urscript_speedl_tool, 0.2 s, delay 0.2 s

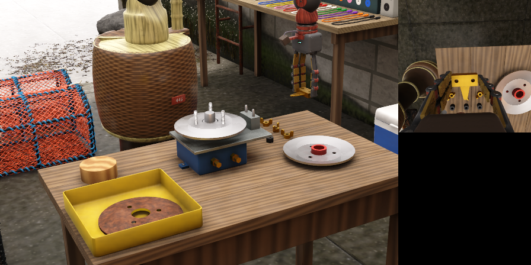R 312 604 1839, 2 100 -1, 45 -1 -89, 63. Base. Camera 727, -2 37 93, 100 4 0

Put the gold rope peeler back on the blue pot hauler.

speedl(in_tool([-0.161, 0.059, -0.104, 0.00, 0.00, 0.00]), a=5)
rq_move(151)
set_base([0.000, 0.000, 0.00])
